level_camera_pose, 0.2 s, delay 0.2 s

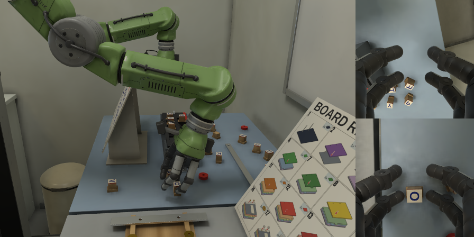R -8 400 622, -38 92 -5, -14 -1 99, 28, tips 18 -22 147, 18 22 146, -18 22 147, -18 -22 147. L -40 305 1127, 0 100 0, 22 0 97, 28, tips 18 22 147, 18 -22 147, -18 -22 146, -18 22 147. Base. Camera 434, 1 36 93, 100 -2 0
R498600405462592495486499599028t500500500i500500500m500500500r500500500 L490576532500600500522500597028t500500500i500500500m500500500r500500500 B500500500

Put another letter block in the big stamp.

R498600405463593495486499599022t500504500i500496500m500496500r500504500
